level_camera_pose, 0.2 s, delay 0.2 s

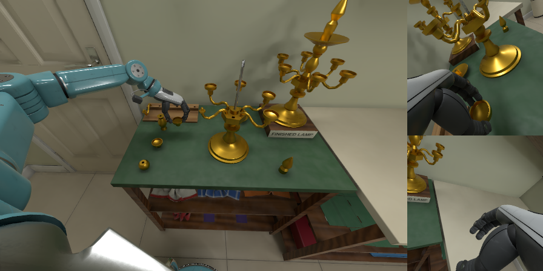R 452 194 100, -9 99 10, 76 0 65, 52, tips 15 13 124, 24 80 125, 6 80 125. L -109 400 477, 5 100 -8, -97 3 -24, 37, tips 15 -20 124, 24 -72 125, 6 -72 125. Base. Camera 489, 0 72 69, 100 0 0
R613548275491599510576500565052t500500500i500500500m500500500 L473600369505600492403503476037t500500500i500500500m500500500 B500500500

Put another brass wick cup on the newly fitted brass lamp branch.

L481577360506600492403504476021t502484497i499507498m500508498
